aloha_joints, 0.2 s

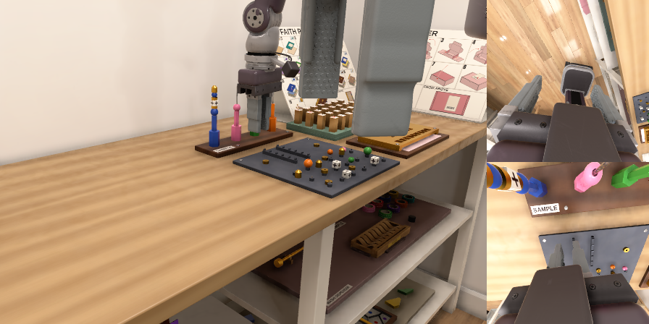R joints 37 62 13 86 -1 18 12, 399 -443 67, 0 -1 -100, -74 -67 1, 20. L joints 1 26 26 91 0 38 -1, 470 197 254, 0 0 -100, 0 -100 0, 94. Torso joints 842. Base. Camera 576 457 303, -15 -93 -33, -99 15 3
[0.023, 0.453, 0.446, 1.584, -0.001, 0.659, -0.023, 1.00, 0.641, 1.084, 0.235, 1.499, -0.021, 0.319, 0.215, 0.21, 0.842, 0.000, 0.000, 0.000]

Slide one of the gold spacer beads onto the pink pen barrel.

[0.023, 0.451, 0.447, 1.586, 0.000, 0.658, -0.024, 1.00, 0.576, 1.076, 0.287, 1.553, 0.014, 0.224, 0.273, 0.21, 0.842, 0.000, 0.000, 0.000]
